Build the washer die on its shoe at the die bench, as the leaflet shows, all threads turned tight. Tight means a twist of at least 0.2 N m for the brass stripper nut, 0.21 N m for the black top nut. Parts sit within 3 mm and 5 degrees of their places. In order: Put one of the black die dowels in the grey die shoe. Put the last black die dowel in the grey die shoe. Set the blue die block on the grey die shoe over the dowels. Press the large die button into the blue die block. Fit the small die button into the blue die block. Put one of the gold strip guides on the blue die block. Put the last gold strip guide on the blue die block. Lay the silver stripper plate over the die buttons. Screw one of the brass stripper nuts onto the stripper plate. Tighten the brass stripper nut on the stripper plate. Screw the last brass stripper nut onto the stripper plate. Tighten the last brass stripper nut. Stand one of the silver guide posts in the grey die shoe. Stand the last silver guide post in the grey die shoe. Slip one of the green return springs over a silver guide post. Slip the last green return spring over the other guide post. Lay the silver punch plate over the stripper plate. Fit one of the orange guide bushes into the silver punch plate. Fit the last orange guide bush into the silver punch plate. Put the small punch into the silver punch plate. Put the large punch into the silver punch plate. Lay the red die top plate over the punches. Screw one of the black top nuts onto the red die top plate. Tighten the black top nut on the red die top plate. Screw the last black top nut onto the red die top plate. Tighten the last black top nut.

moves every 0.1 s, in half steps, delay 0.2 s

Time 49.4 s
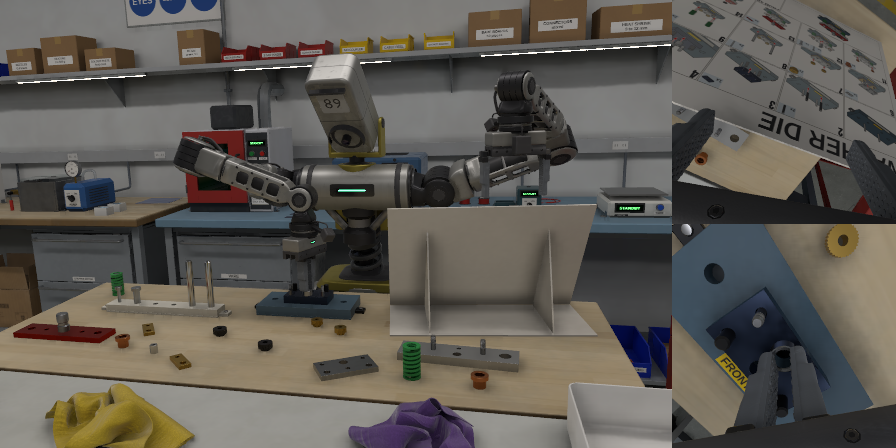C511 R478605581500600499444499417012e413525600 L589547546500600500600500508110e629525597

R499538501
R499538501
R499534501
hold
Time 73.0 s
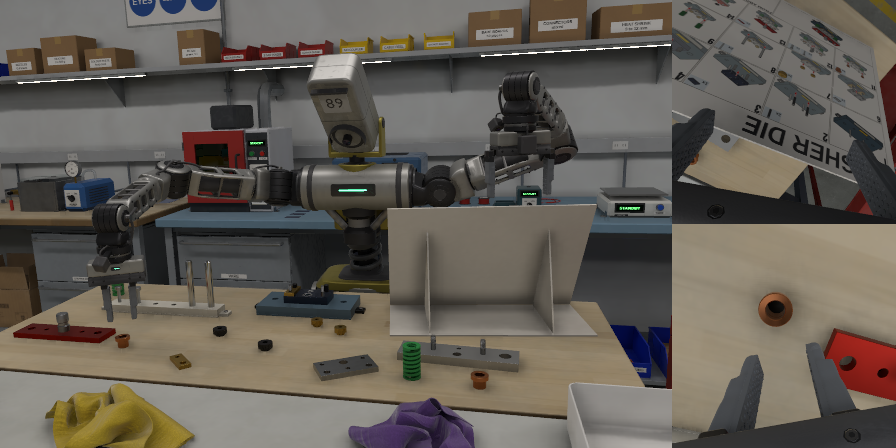C511 R385606540500600500405500470037e395539611 L596547552500600500599500515110e632525605

R501500499 B497500565
B498500562
B498500554
L499500499 B498500542
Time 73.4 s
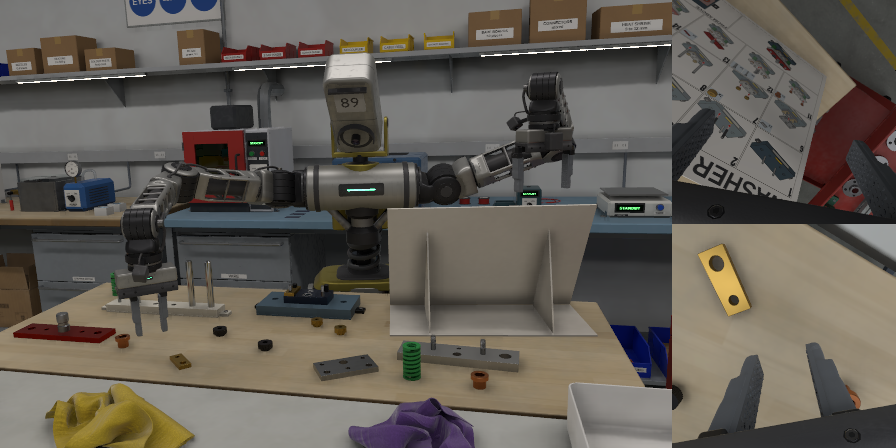C511 R410605519500600500412500452037e406539590 L615547571500600500594500534110e639525630

B498500527
R496500501 L499500499
R496502501 L497500497
hold
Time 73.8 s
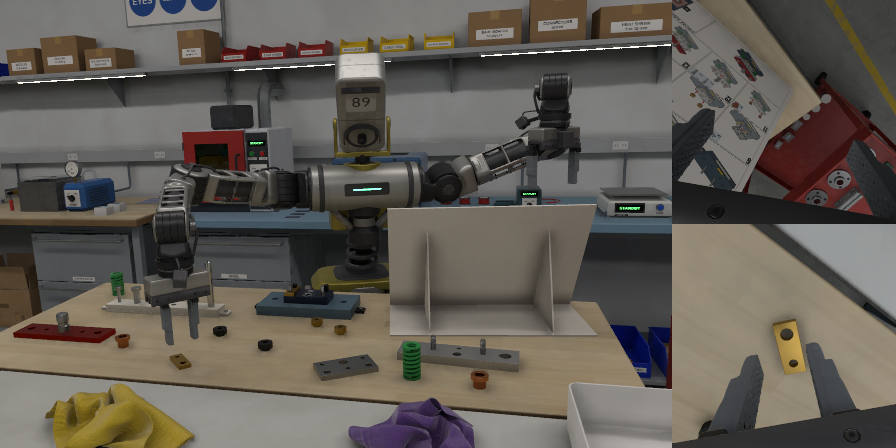C511 R422605511500600500417500444037e412539581 L622547581500600500591500542110e641525642

hold
hold
R496512504
R493526507500502500500
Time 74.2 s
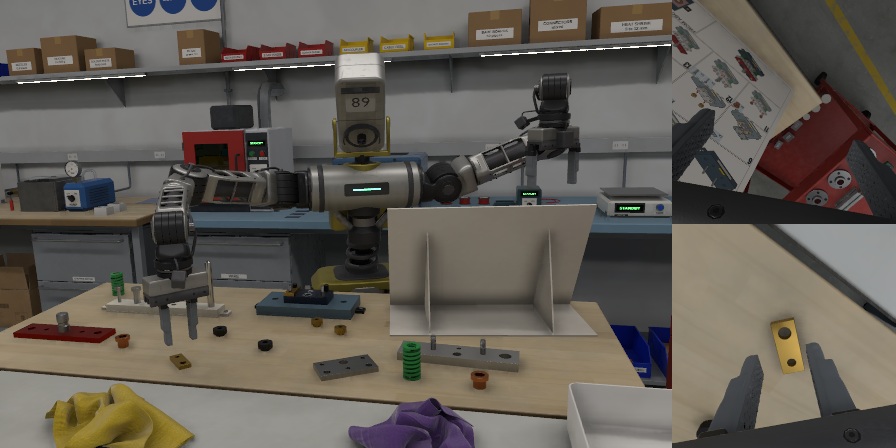C511 R422606511500600500417500444037e412539582 L621547580500600500591500542110e641525642

R491532508
R494530508
R497526506
R497522503
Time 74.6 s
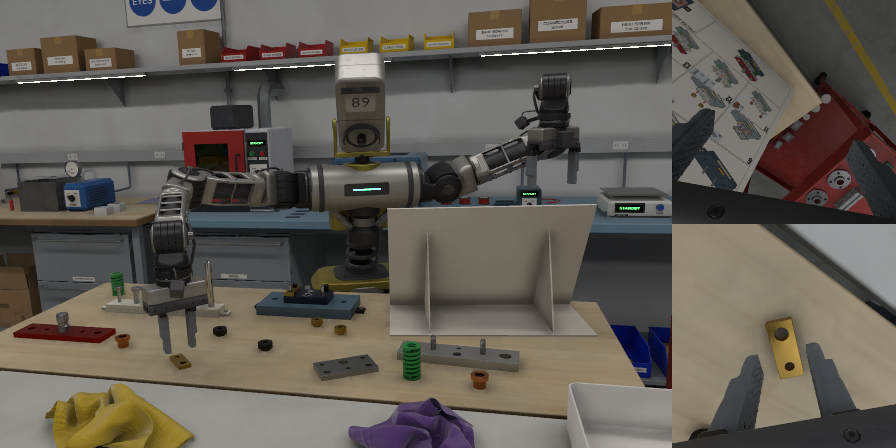C511 R420612513500600500416500445037e410542583 L621547580500600500591500542110e641525642

R499518499
R500516500
R503512500
R500508500500502500463
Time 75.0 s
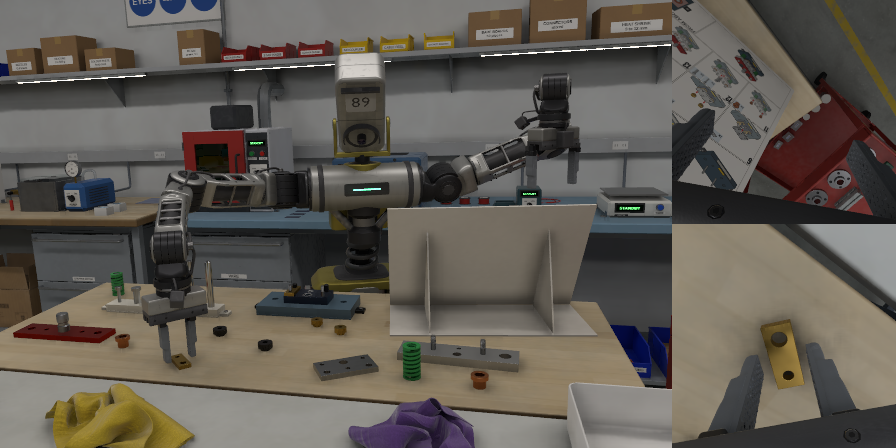C511 R420616513500600500416500445037e410543582 L621547580500600500591500542110e641525642

hold
hold
hold
hold
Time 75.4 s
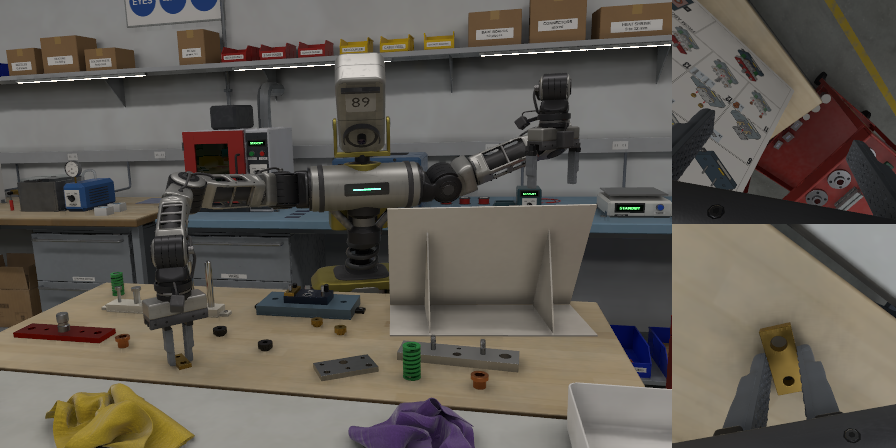C511 R420617513500600500416500446023e410544582 L621547580500600500591500542110e641525642

hold
R500498500
R500484500
R500466500500498500500
R504438504500496500500
R511416512500490500500
R532414533500468500500
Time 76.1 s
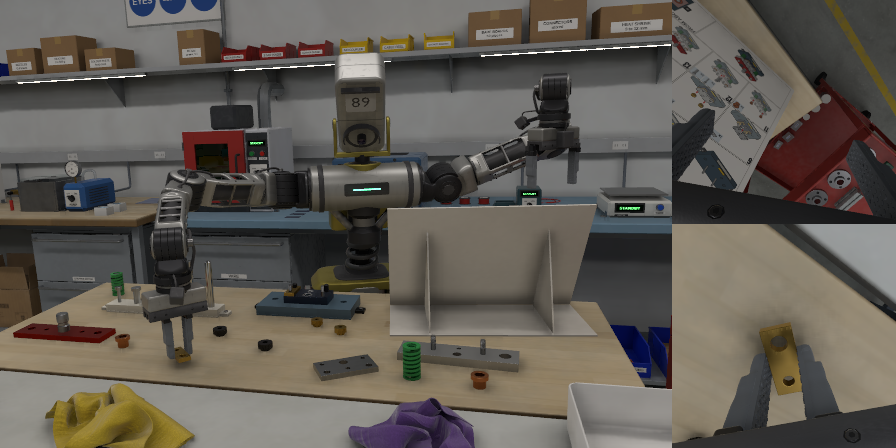C511 R420610513500600500417500445023e409541583 L621547580500600500591500542110e641525642

R555430558500446500500
R573460577501428501500e471478540
R582486587501418501500e474488534
R589498592501414499500e479498527
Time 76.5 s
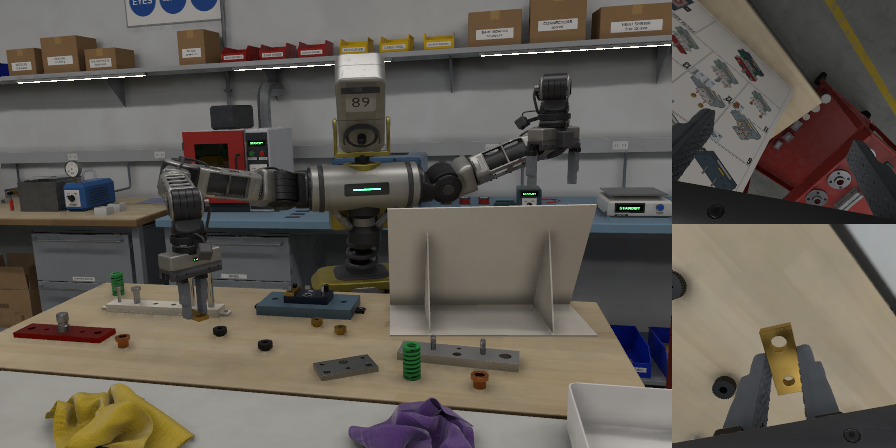C511 R431595524500600499443499418023e404535591 L621547580500600500591500542110e641525642

R591500593501412499500e488500516
R589502595503412500500e495494510
R589502595503412500500
R592502595501412499500
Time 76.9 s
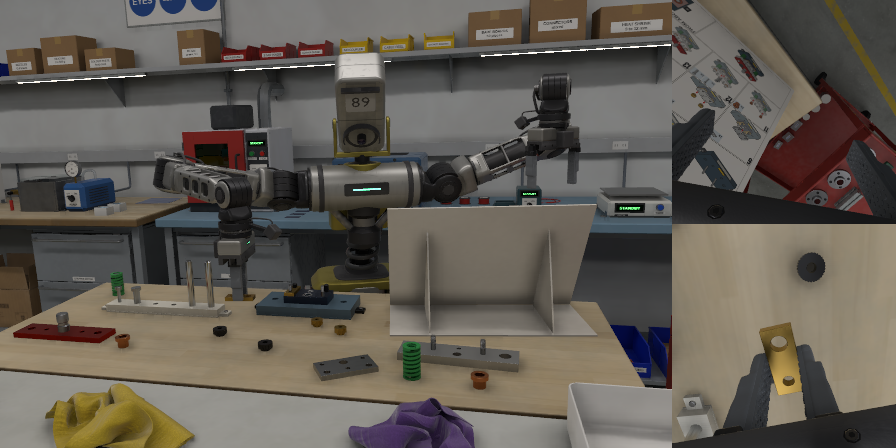C511 R451594544499600499505499400023e401534596 L621547580500600500591500542110e641525642

R592500595501410499500
R591502593503410500500
R591502593503412500500e544474460
R585502590504416499500e554470456
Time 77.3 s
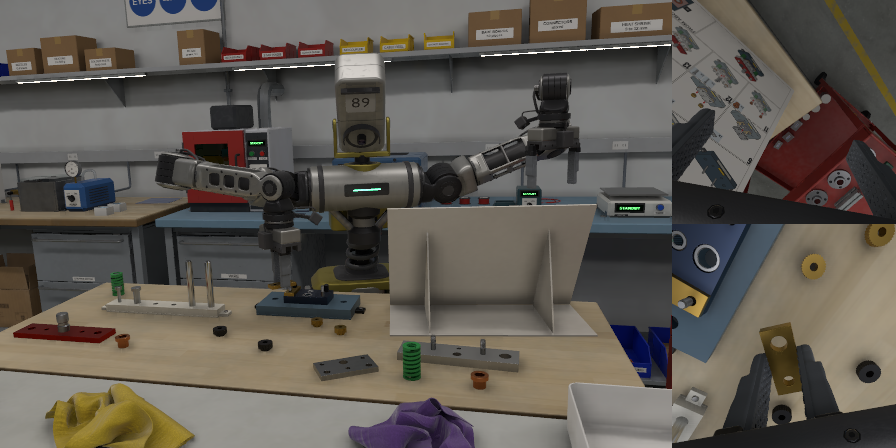C511 R471594564499600499566500425023e405531591 L621547580500600500591500542110e641525642

R577502581503424497500e560476456
R557506559501446499500
R534510534501470499500
R516516515501486499500
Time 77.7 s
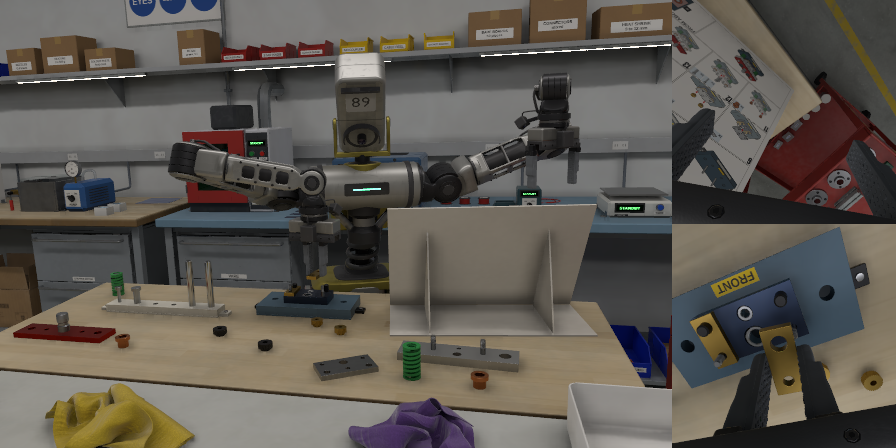C511 R487595580499600499595500470023e416526582 L621547580500600500591500542110e641525642

R505520506
R501514501
hold
hold
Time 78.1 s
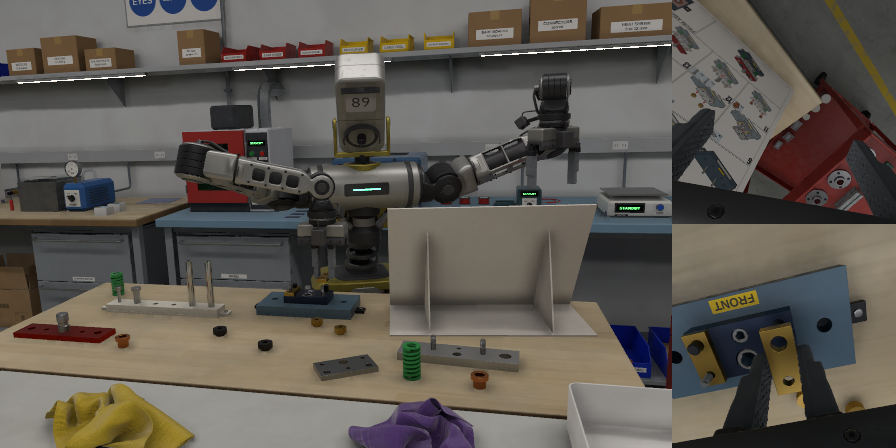C511 R489598582500600500597500476023e419527580 L621547580500600500591500542110e641525642

R500500500
hold
R499502501
R497506500
R497508500
R500510500
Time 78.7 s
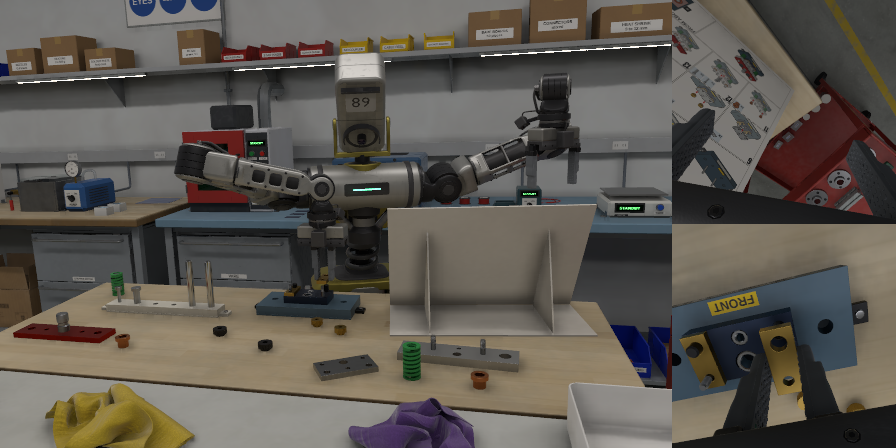C511 R489599582500600500597500476023e418527580 L621547580500600500591500542110e641525642

R500510500
R500510500
R500510500
R500510500
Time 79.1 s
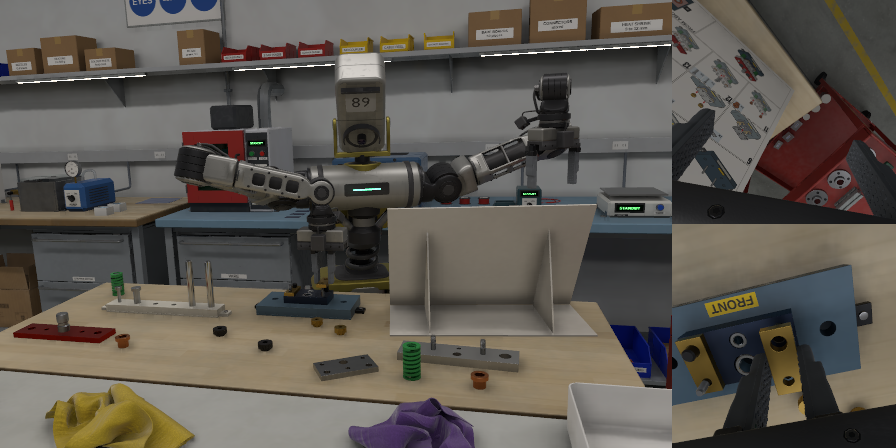C511 R489601582500600500597500476023e419529579 L621547580500600500591500542110e641525642

R500510500
R500508500
R500508500
R500510500
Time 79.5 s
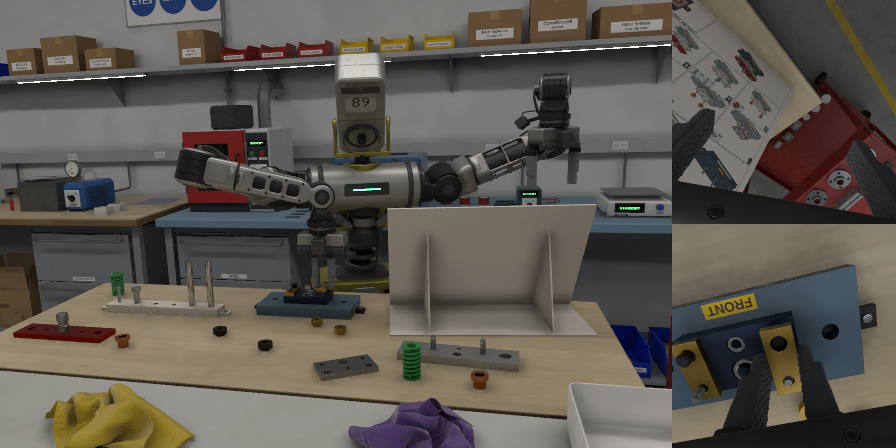C511 R489604582500600500597500476023e419530579 L621547580500600500591500542110e641525642

R500510500
R500510500
R500510500
R500508500500502500500
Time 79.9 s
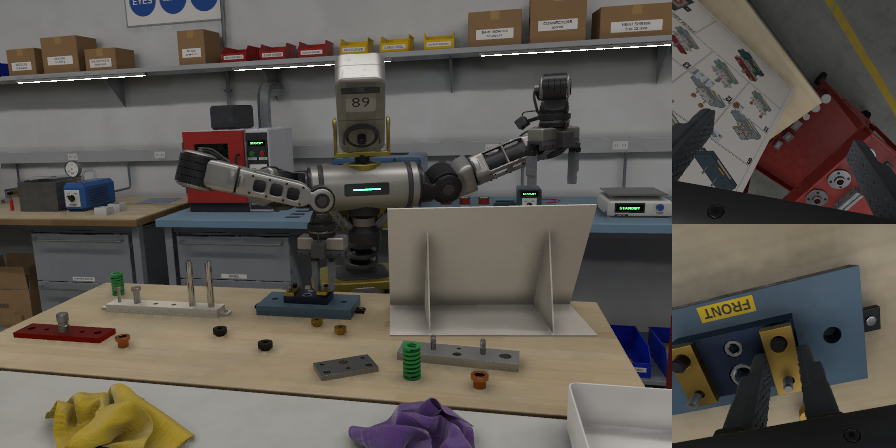C511 R489606582500600500597500476023e419531578 L621547580500600500591500542110e641525642

R500504500
hold
hold
R500500500
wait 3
R500500500500500500510
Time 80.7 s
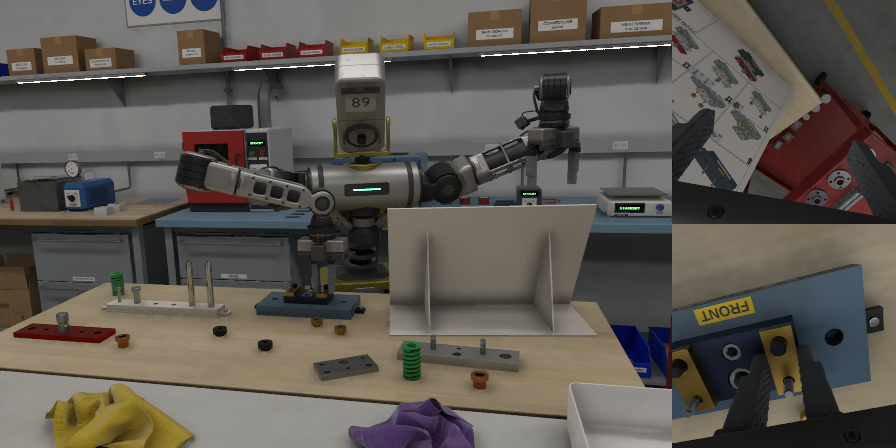C511 R489607582500600500597500475023e419531578 L621547580500600500591500542110e641525642

R500500500500500500509
hold
hold
R500496500
R500488500
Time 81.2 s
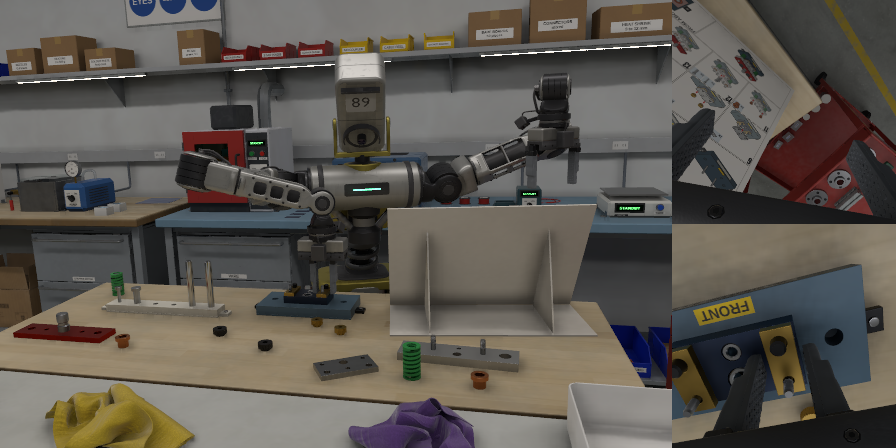C511 R489607582500600500597500475032e419531578 L621547580500600500591500542110e641525642

R500476500
R500458497500502500500
R502450490500514500500
R503460476500536500500
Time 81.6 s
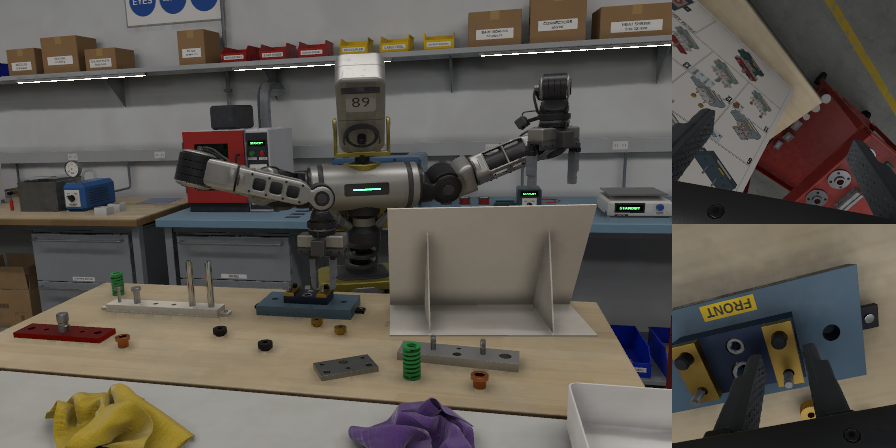C511 R489601582500600500597500475032e418529579 L621547580500600500591500542110e641525642

R506478462500558500540e506484503
R508490447500576500500e511486498
R510498440500586500500e516492494
R510500437500590500500e519494491
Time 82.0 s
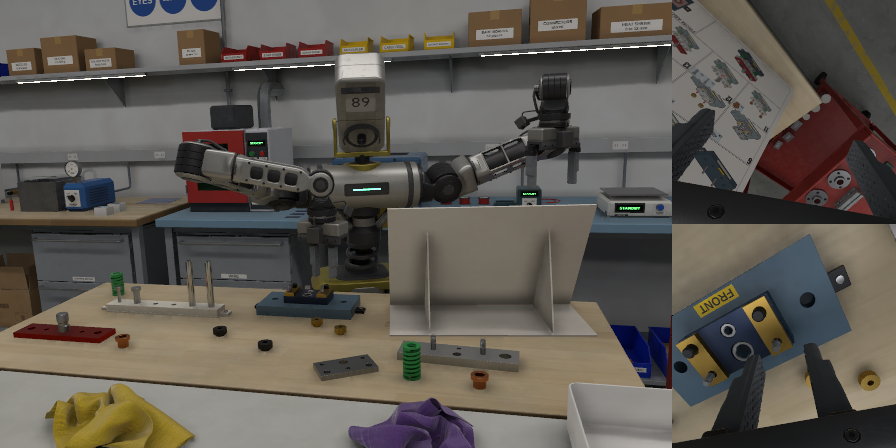C511 R490595574500600500578500438065e419526580 L621547580500600500591500542110e641525642

R510500437500592500500e520494490
R510500437500594500500e520492490
R510502437500594500500e522496488
R509500435499592499500e523494490
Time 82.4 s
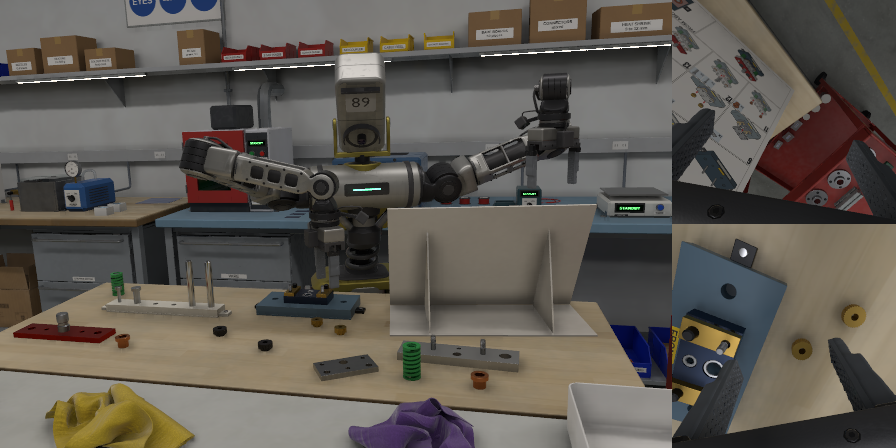C511 R491595560500600501520501402072e424524578 L621547580500600500591500542110e641525642

R509502435497592500500e527492489
R510502437499592501500e532494487
R511508438500592500500e533498486
R510512437500592500500
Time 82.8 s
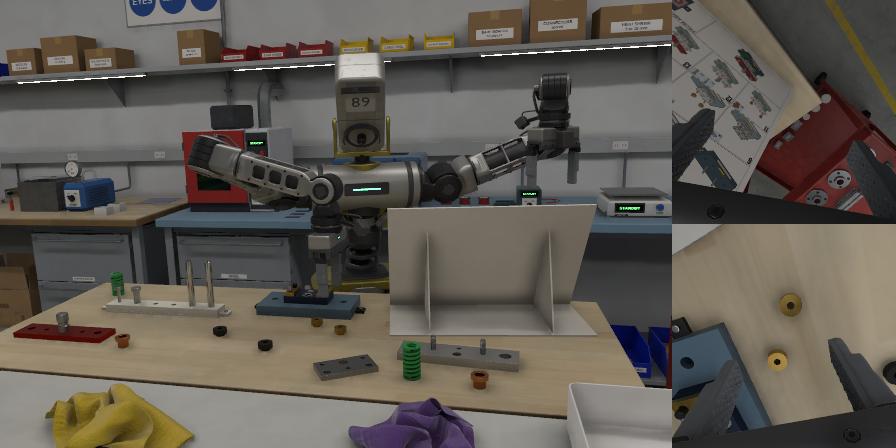C511 R493596546500600500451500413072e430523575 L621547580500600500591500542110e641525642

R510516437500592500500
R508522438499592501500
R508524438499592501500
R510526437497592500500
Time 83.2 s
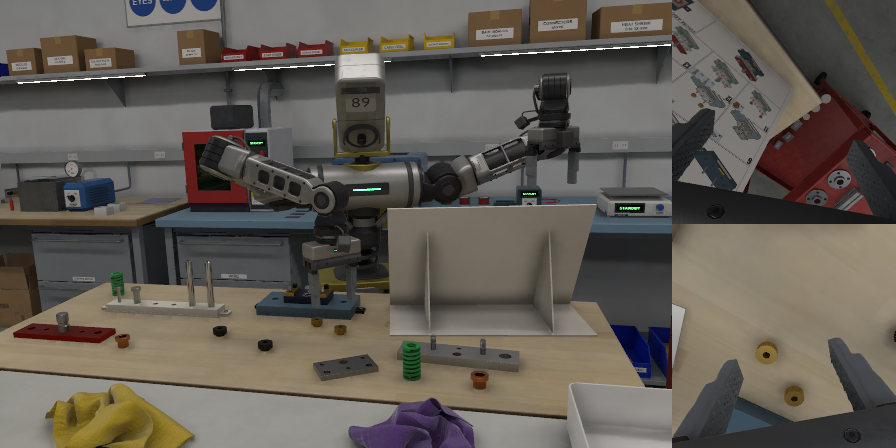C511 R495599532500600501406500466072e438525571 L621547580500600500591500542110e641525642

R510528437499592499500
R510530437500592500500e555520483
R510528437499592501500e557524483
R511522435497592500500e549542482
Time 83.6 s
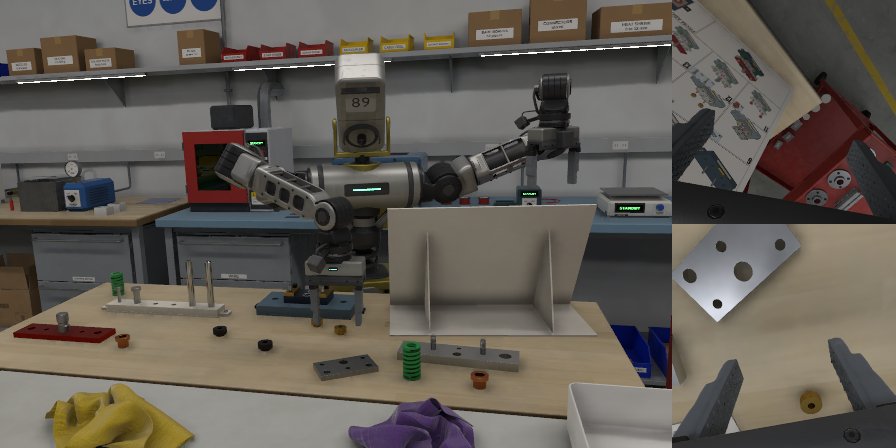C511 R497605517500600501406500535072e448529566 L621547580500600500591500542110e641525642

R508520438500590500500e550550487
R507516442500584500500e557548488
R506510451499572501500
R503506468497548500500
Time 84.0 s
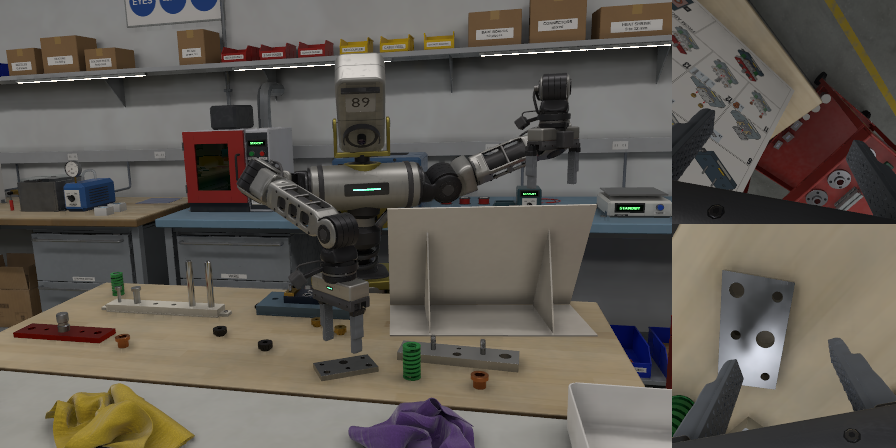C511 R499610504500600501449499586072e461539563 L621547580500600500591500542110e641525642

R502504482499524499500
R500502492500508500500
hold
R500500500499500501500
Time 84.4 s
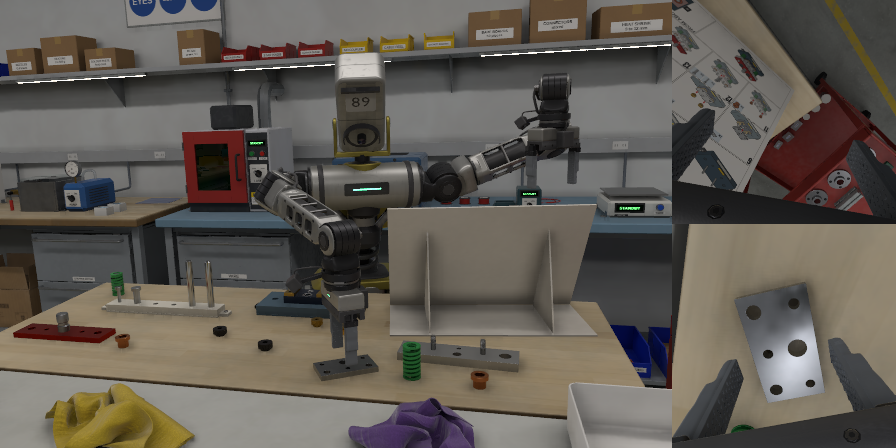C511 R499611499500600501471500596072e467544562 L621547580500600500591500542110e641525642

hold
hold
R499510501 L488508505
R500520503 L472520514e507520502
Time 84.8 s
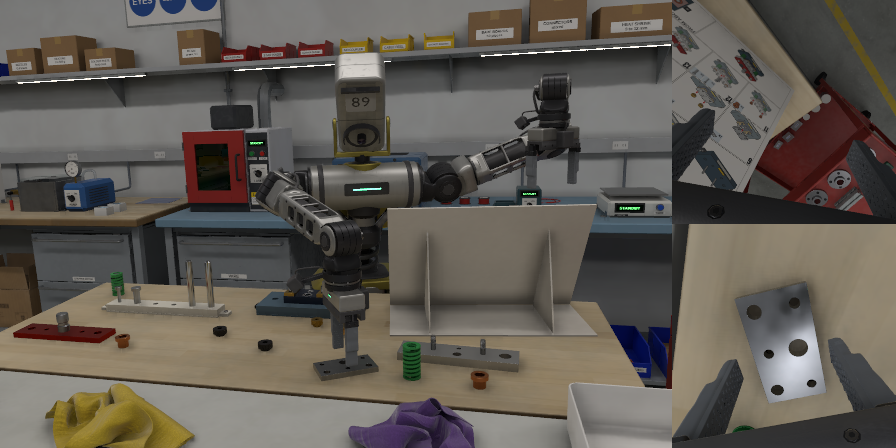C511 R499611499500600500471500596072e467544562 L621547580500600500591500542110e641525642

R500526503 L445544529e514544501
R500524500 L423566540e515550505
R500518500 L414574546e511544503
R500508500500500500460 L414572546
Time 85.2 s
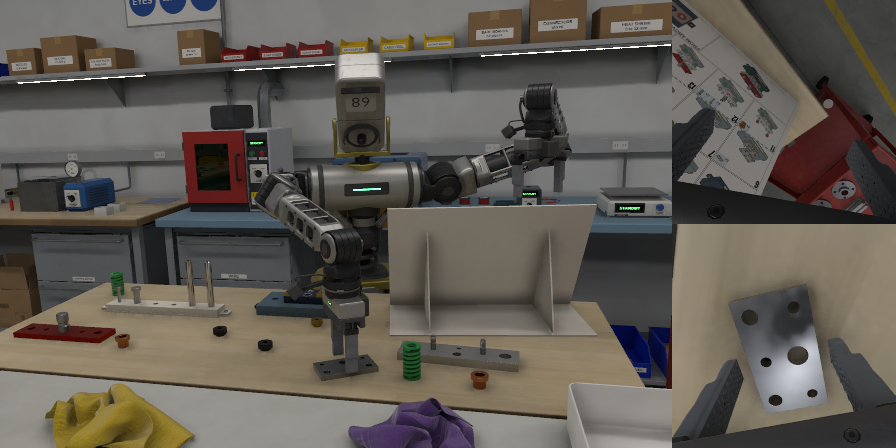C511 R499616500500600500471500596072e467546562 L610557586500600500591500542110e643533642

R500504500500500500460 L436554534
R500502500500500500460 L464532520
R500502500500500500490 L484516509
R500500500500500500490
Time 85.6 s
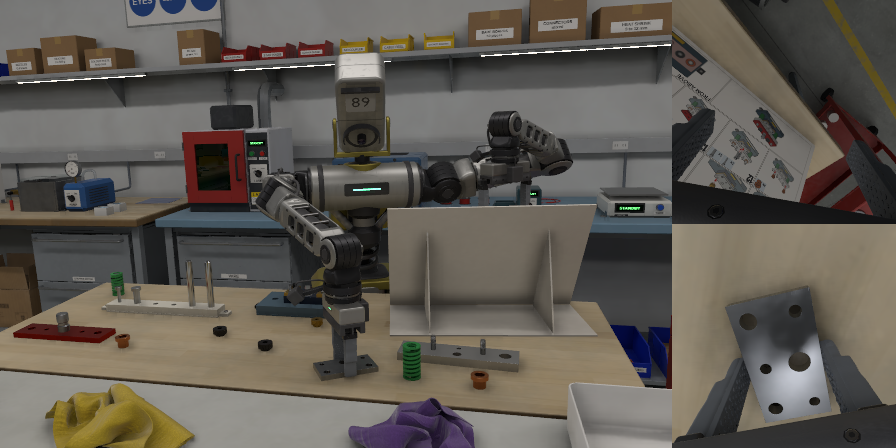C511 R499617500500600500471500596059e467547562 L597568594501600500591499542110e644537643

R500488500500500500490 L499500499
R501470501
R501438501499498499500
R500410506499492499500
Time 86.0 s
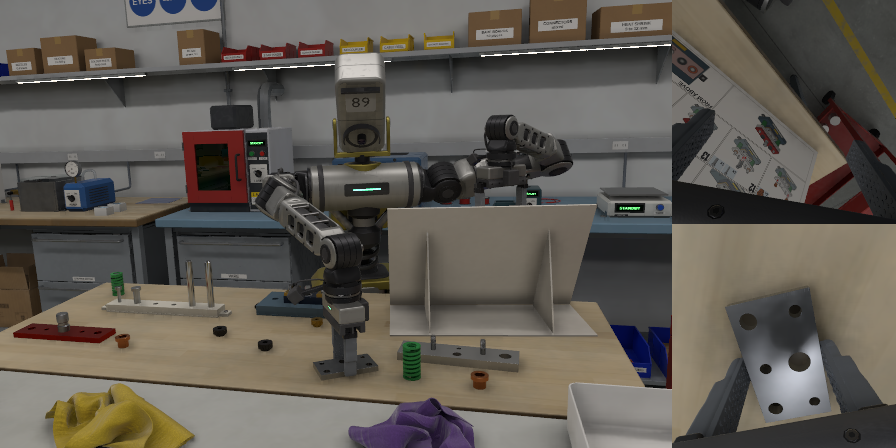C511 R499615500499600500471500596059e466545562 L596569594500600500591500542110e644537643

R496400520500474500500
R496408534500454500500
R494430549500434500500
R492454562501420501500
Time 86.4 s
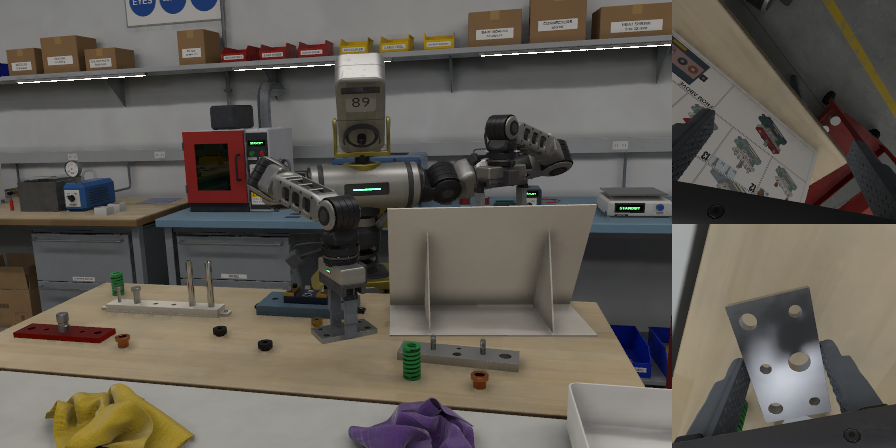C511 R499595504500600499453500588059e460532564 L596569594500600500591500542110e644537643

R491478565501414501500
R491492565501414499500e445474517
R491498565501412499500
R493498566500412500500
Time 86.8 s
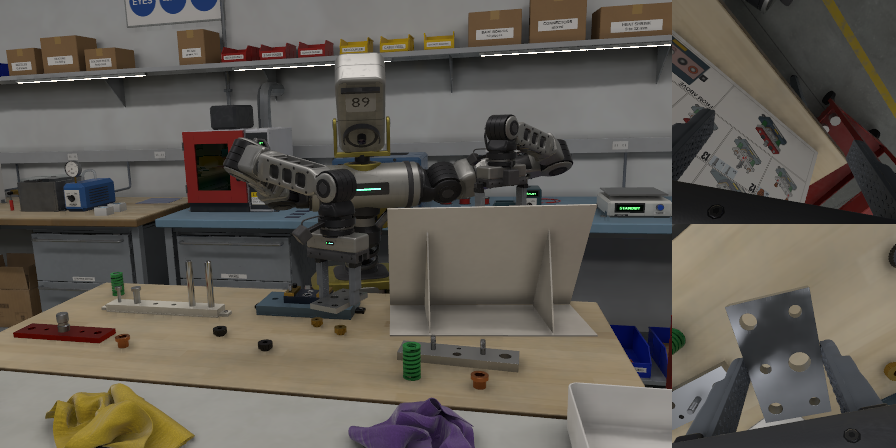C511 R497590518500600500410500543059e447524569 L596569594500600500591500542110e644537643

R493496566500414500500
R491496565501414499500
R491498565501412501500
R491498565501412501500
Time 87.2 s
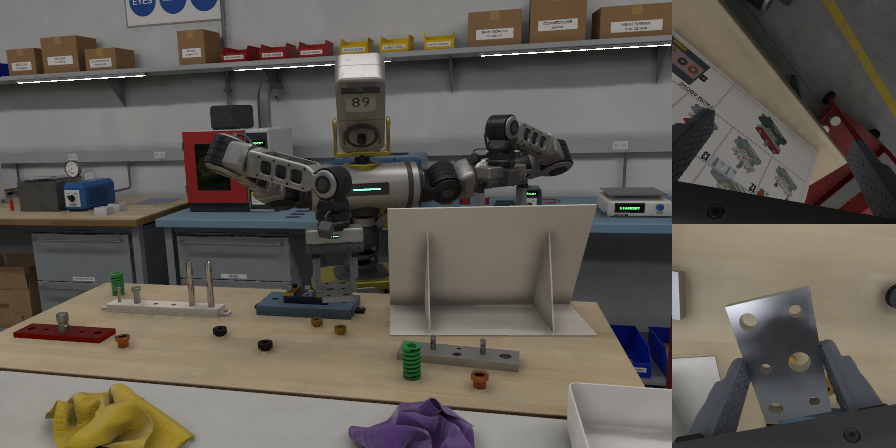C511 R496590532500600500403500477059e436523572 L596569594500600500591500542110e644537643

R493496566500414500500e470498514
R491498565501414499500e468498516
R491498565501412499500
R491498565500414500500
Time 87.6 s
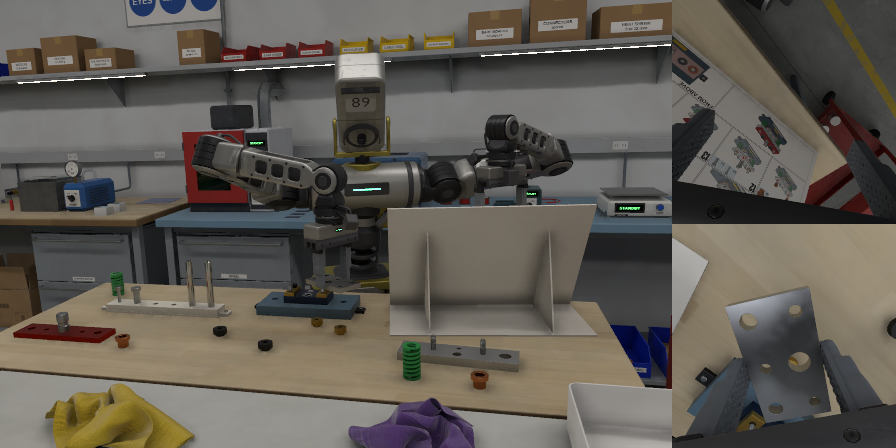C511 R494590547500600500438500421059e429523575 L596569594500600500591500542110e644537643

R493498561500420500500
R495498554501428501500
R495498537501450501500
R498498521500472500500e494496505
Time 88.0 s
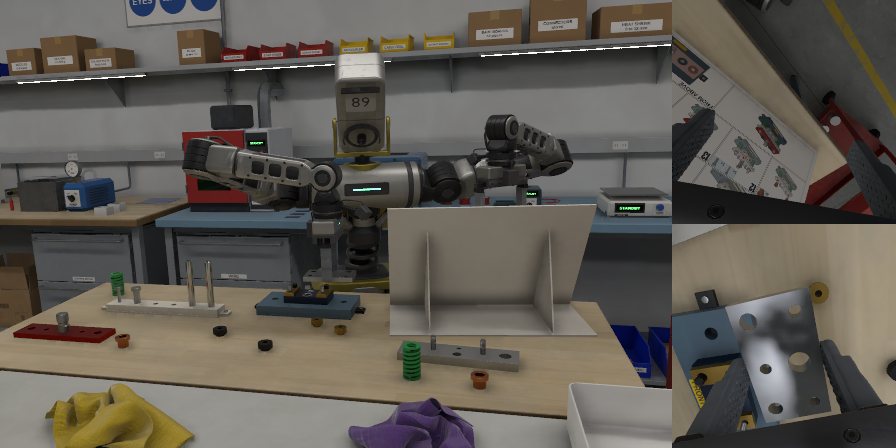C511 R493590560500600500495500400059e423525578 L596569594500600500591500542110e644537643

R498496510500488500500
hold
hold
hold
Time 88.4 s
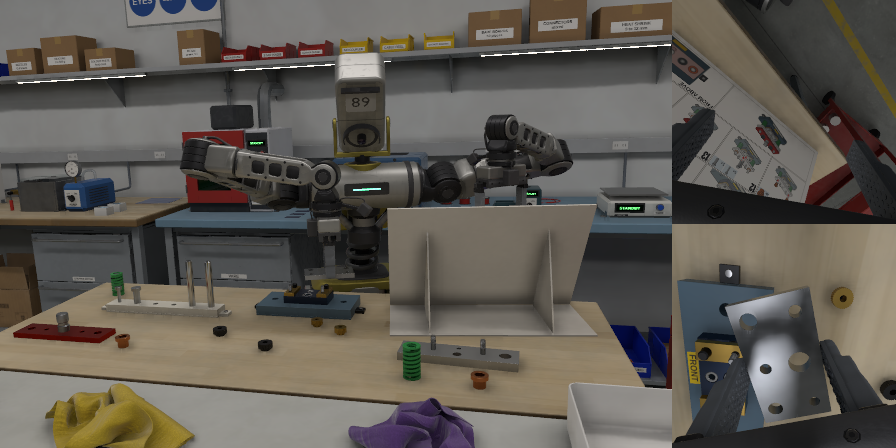C511 R492590563500600500508500400059e423524578 L596569594500600500591500542110e644537643

B500500496
B501500483
B502500466
L499500499 B503500451
R497498500 B504500441
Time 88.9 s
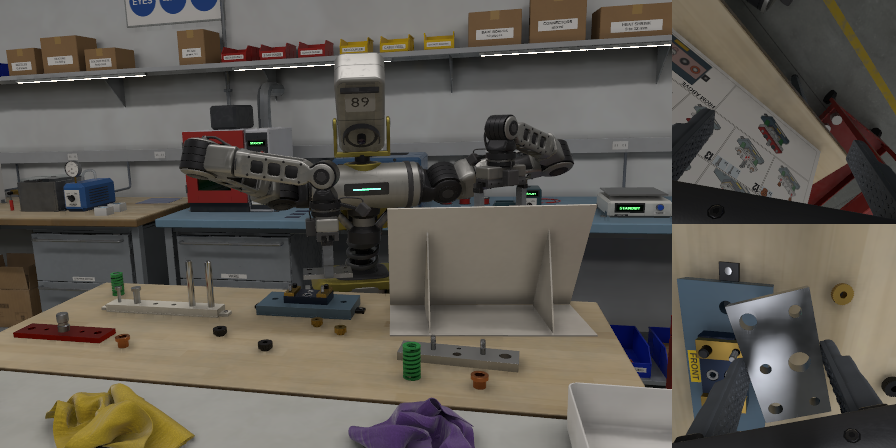C511 R489589563500600500505500400059e419524583 L594569591500600500592500539110e644537635

B504500437
L499500499 B504500438
B504500445
B503500456
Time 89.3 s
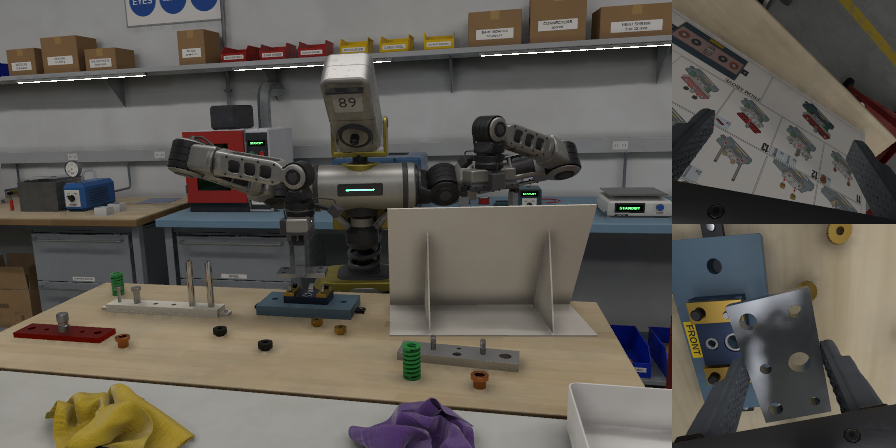C511 R473590568500600500486500401059e407525600 L581569576500600500598500521110e638537610

L501500501 B502499472
L503500503
R503498500 L503500503
hold
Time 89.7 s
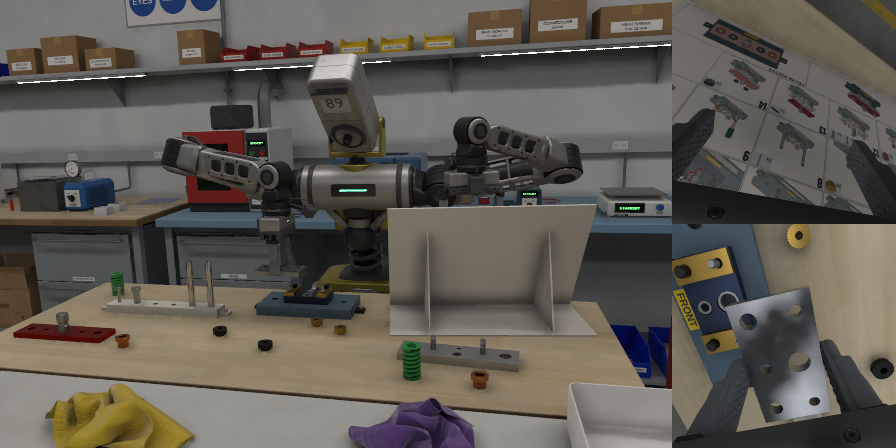C511 R463590572500600500475500403059e402525610 L571569568500600500600500510110e633537598

hold
hold
R509502495
R519510485
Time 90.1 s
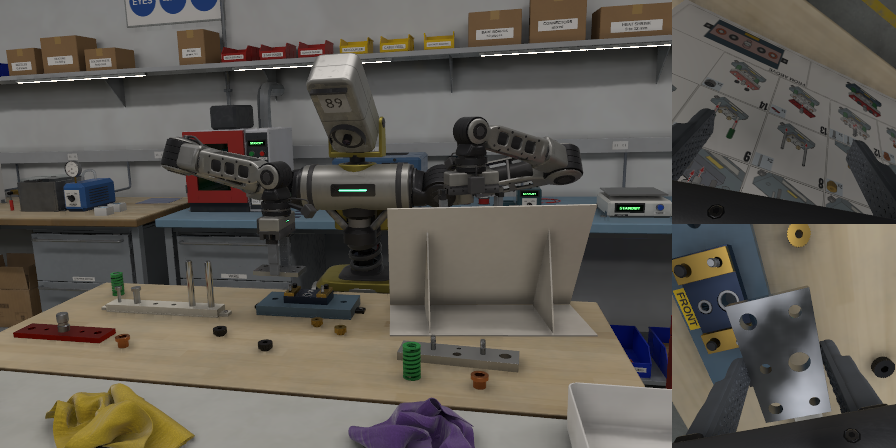C511 R464590572500600500475500403059e403525609 L572569568500600500599500510110e633537598

R532520473
R541530468
R535526473
R522516483
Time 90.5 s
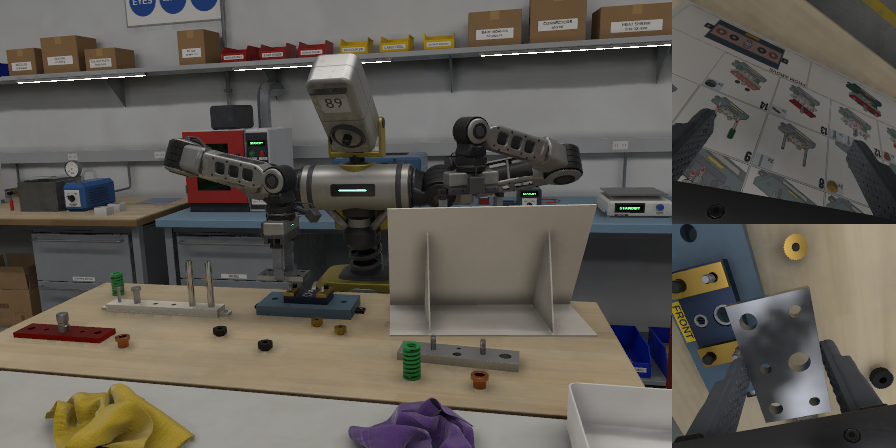C511 R469593568500600500475500403059e409526602 L572569568500600500599500510110e633537598

R512506492
hold
hold
hold
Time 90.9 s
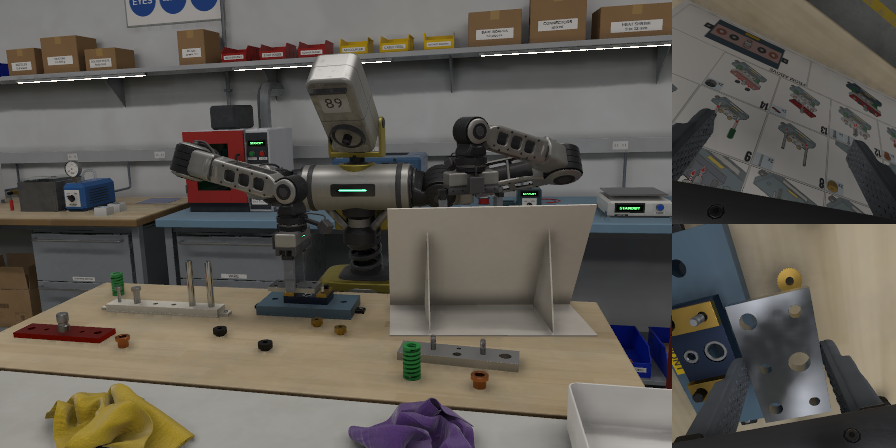C511 R473597564500600500475500403059e412527598 L572569568500600500599500510110e633537598

R501492510
R505488523
R512484546
R518486565
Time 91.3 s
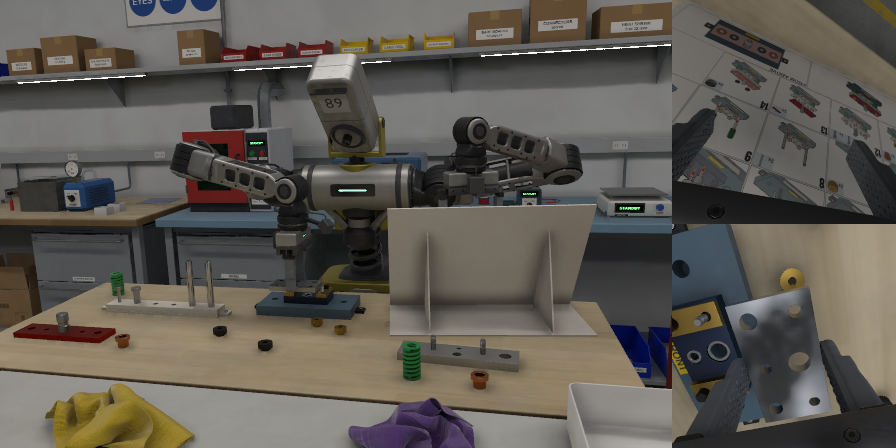C511 R474596566500600500475500403059e411527599 L572569568500600500599500510110e633537598

R519492572e499480511
R518496567e501484507
R512502549e503490503
R507508526e504496499
